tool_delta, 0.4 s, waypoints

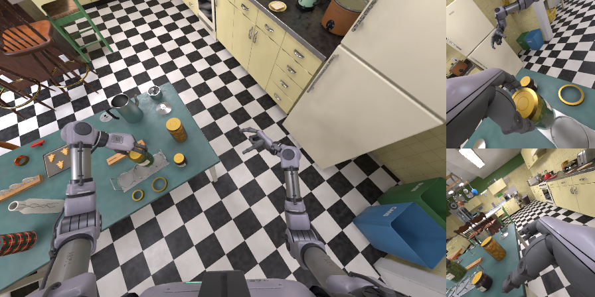R 99 662 298, -92 39 -6, -6 1 100, 96, tips 15 -10 124, 26 104 125, 5 105 125, -11 40 66, -27 38 59. L -420 672 240, 0 100 0, -100 0 -10, 65, tips 15 -7 125, 24 -88 125, 5 -88 125, -12 -43 56, -28 -40 51. Base. Camera 888, 0 93 37, 100 0 0

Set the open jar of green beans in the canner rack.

R520492431490490505500t500500500i500500501m500500500r500501500l500500499 L568628537500501507485t505451487i498526497m500524495r500500500l500501500 B500500500
